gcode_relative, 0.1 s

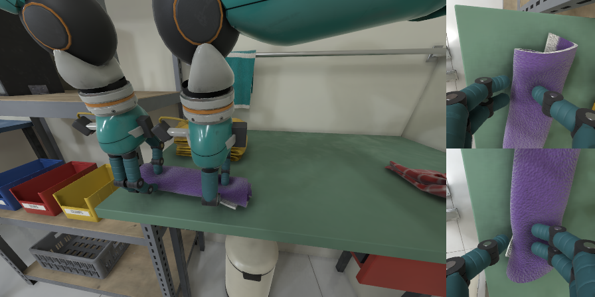R 424 10 896, 26 -4 -96, 96 -13 27, 25, tips 0 -22 145, 12 20 147, -12 20 147. L 457 142 898, 26 -5 -96, 95 -15 26, 25, tips 0 22 145, 12 -20 147, -12 -20 147. Base. Head 0 24. Camera 201 0 1073, 91 0 -41, 0 -100 0

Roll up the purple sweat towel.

T1 G91 G1 X-1.0 Y0.3 Z7.7 A0.0 B0.0 C0.0 S64.0
T1 M100 (thumb) 0.0 -8.4 0.0
T1 M100 (index) 0.0 11.7 -0.6
T1 M100 (middle) 0.0 9.8 -0.1
T2 G91 G1 X-1.0 Y0.4 Z7.5 A0.0 B0.0 C0.0 S64.0
T2 M100 (thumb) 0.0 9.5 0.0
T2 M100 (index) 0.0 -8.8 0.0
T2 M100 (middle) 0.0 -8.4 0.0
